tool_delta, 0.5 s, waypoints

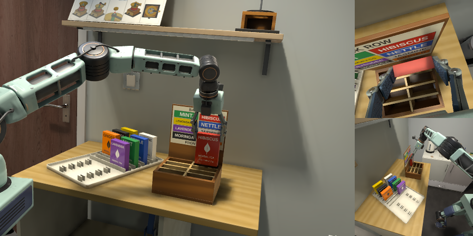R 140 295 1135, 14 89 44, 96 -1 -28, 86. Base. Camera 503, 2 21 98, 100 -8 0

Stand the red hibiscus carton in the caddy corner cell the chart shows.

R492500525501501501497 B500500500
